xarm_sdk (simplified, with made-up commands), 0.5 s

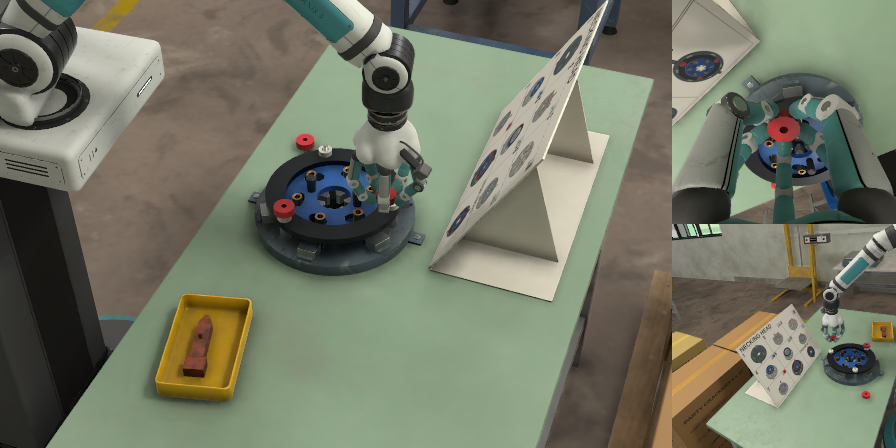R 596 93 925, 0 -1 -100, -100 9 0, 28, tips 0 -23 146, 22 -7 146, 13 18 146, -13 18 146, -21 -7 146. Base. Camera 963 -1196 2108, -24 69 -68, 95 31 -2
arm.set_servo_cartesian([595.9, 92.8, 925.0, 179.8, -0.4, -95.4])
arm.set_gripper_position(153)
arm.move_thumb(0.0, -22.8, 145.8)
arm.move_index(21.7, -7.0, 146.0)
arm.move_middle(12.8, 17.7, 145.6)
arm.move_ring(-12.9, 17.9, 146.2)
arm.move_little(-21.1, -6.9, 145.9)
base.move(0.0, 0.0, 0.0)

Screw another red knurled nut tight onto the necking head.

arm.set_servo_cartesian([595.0, 136.4, 910.3, 180.0, 0.0, -86.7])
arm.set_gripper_position(75)
arm.move_thumb(0.0, -17.1, 143.1)
arm.move_index(12.4, -4.0, 141.4)
arm.move_middle(8.1, 11.1, 142.1)
arm.move_ring(-7.9, 10.9, 142.2)
arm.move_little(-13.1, -3.9, 141.9)
base.move(-0.2, 0.0, 0.0)
